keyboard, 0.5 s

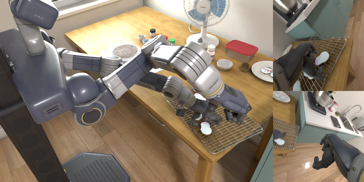R 208 489 439, -1 100 0, 100 1 2, 32, tips 15 15 108, 15 80 110, 6 43 74, -10 40 66, -21 39 59. L 235 754 647, 15 99 -2, -98 15 16, 35, tips 15 -11 109, 16 -78 108, 6 -44 74, -10 -40 65, -22 -41 57. Camera 778, -5 64 77, 100 7 0

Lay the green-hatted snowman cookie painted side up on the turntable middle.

L> a34 r30 w61 q12 j2 x5 thumb 1 -6 -2 little 0 1 2
